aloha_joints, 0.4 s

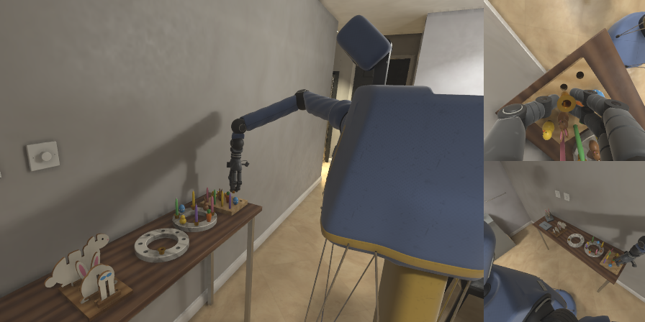R joints 107 59 -124 109 -64 5 8, 698 -410 93, 3 10 -99, -65 76 6, 15, tips 0 -19 175, 15 19 177, -15 18 177. Torso joints 747. Base. Camera 139 944 659, 34 -90 -26, -93 -36 3
[1.869, 1.026, -2.164, 1.899, -1.115, 0.079, 0.136, 0.10, 0.000, -0.019, 0.175, 0.015, 0.019, 0.177, -0.015, 0.018, 0.177, 0.747, 0.000, 0.000, 0.000]

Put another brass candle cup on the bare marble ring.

[1.935, 0.956, -2.103, 1.969, -1.190, 0.060, 0.315, 0.08, 0.000, -0.017, 0.175, 0.015, 0.018, 0.177, -0.015, 0.017, 0.176, 0.747, 0.000, 0.000, 0.000]
